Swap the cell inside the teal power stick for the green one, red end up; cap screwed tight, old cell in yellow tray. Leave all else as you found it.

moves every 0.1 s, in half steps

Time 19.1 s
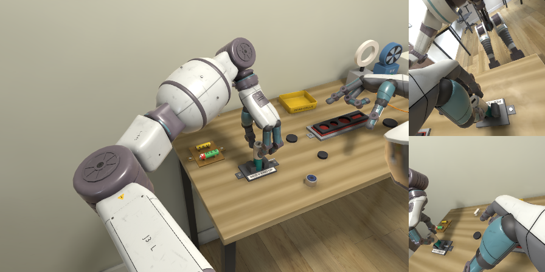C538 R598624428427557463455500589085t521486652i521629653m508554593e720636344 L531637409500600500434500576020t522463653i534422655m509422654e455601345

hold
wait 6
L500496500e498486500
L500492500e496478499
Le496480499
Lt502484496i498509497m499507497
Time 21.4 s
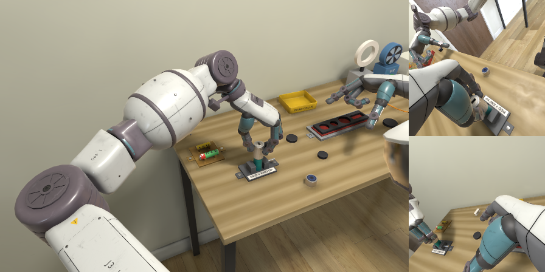C538 R598624428427557463455500589085t521486652i521629653m508554593e720636344 L530637409499600500400499499019t522462653i534422655m508422654e438598330

L500494498501402496500e439466430
L500494498502408498500
L500494498502414498500
L502494498502420498500
L502494498502422498500
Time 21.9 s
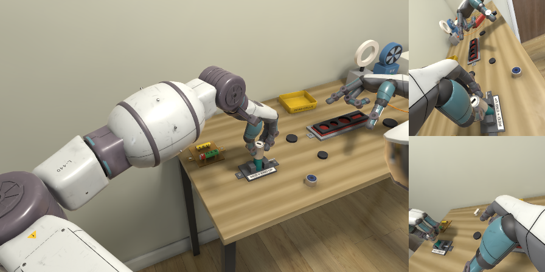C538 R598624428427557463455500589085t521486652i521629653m508554593e720636344 L531637409500600499428499431019t521462653i533422654m508422654e427588317

L502494498502422500500e495476493
L500494500502420500500
L500494500502420500500
L500494500502414502500
L502494500502408502500i498512497m500508497e539472549
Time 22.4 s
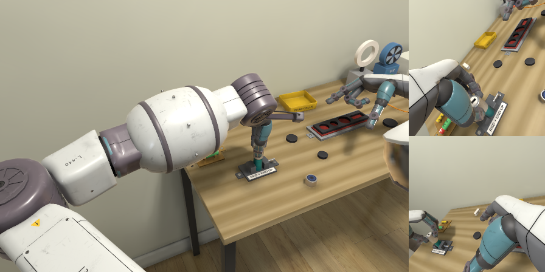C538 R598624428427557463455500589085t521486652i521629653m508554593e720636344 L531637409501600499491500400019t521462653i534422654m508422654e429584319

L502494500502400502500
L502494500500392502500e575472581
L500494502500386502500
L502494500499386504500e596468588
L502496500497388503500e601420575
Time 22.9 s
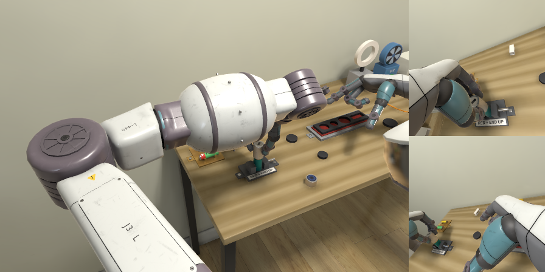C538 R598624429427557463455500589085t521486652i521629653m508554593e720636344 L531636409502600501575499434019t521462653i533423655m509422654e446579337

Re500500498 L502496500497388503500e611372563
L500494500497386505500e623354549
L498496500497384505500e625366537
L498494500497406503500e595412524
L498494500498450502500
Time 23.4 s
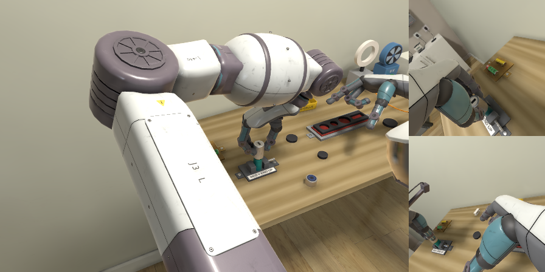C538 R599625429427557463455500589085t521486652i521629653m508554593e720636344 L531636409500600501599500517019t521462653i533423655m509422654e472550348

L498494500498484500500
hold
hold
hold
hold
L500500498500500500500
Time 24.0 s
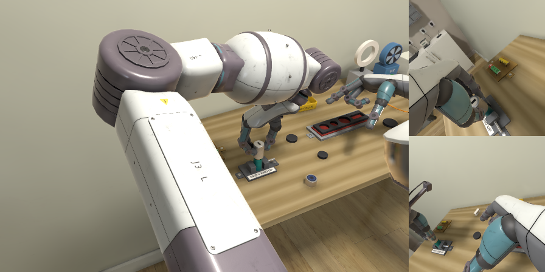C538 R598624429427557463455500589085t521486652i521629653m508554593e720636344 L531636410500600500598500520019t521463653i533423655m509423654e474550349

hold
L500498500
hold
L500500500
hold
Lt503479494i499511496m500507498
hold
Lt503481494i498510496m500506497
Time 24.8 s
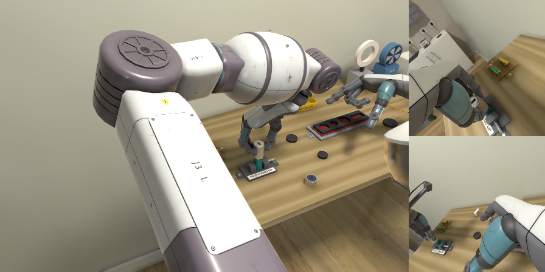C538 R599624428427557463455500589085t521486652i521629653m508554593e720636344 L531636409500600500598500520019t521462653i534423655m509422655e474550349

L500498500t501492498i499505499m500503499e503488497
L498496500500502500500t500501500i499500500m500500499e507480495
L498494498500506500500m500499500e504478493
L498496500500510500500i500499500
L500496500500516500500t500500499i500499500m500499500
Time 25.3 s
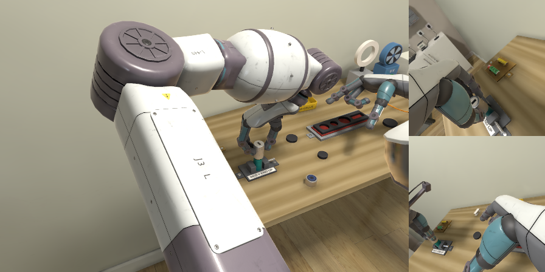C538 R599624428427557463455500589085t521486652i521629653m508554593e720636344 L531636410500600500599500515023t521465653i534421655m509421654e474547348

L500498500500526500500t500501500i500498500m500498500
L500498498500546500500t500505500i500494500m500494500
L498500498500566500500t500508500i500493500m500492500e463484472
L498500498500586498500t500505500m500494500
L498502498500602498500t500501500m500498500
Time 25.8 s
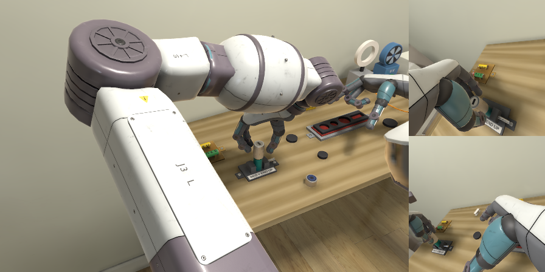C538 R599624428427557463455500589085t521486652i521629653m508554593e720636344 L531636409500600500593500463038t521472653i534414655m509413654e467545343

L498500498500612498500
L498500498500616498500
L498500498500616498500e394524420
L498502498500614498500e403528420
L498502498501604496500
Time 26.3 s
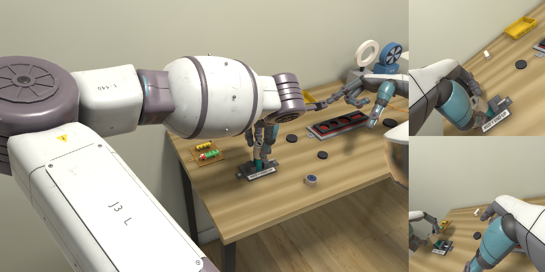C538 R598624428427557463455500589085t521486652i521629653m508554593e720636344 L531636409498600499520500402037t521471653i534413655m509413654e444548326

L496502499501594496500e430534436
L496502501501586496500e452512447
L498500502501578496500e468506460
L500498500499568496500
L500500502499564496500
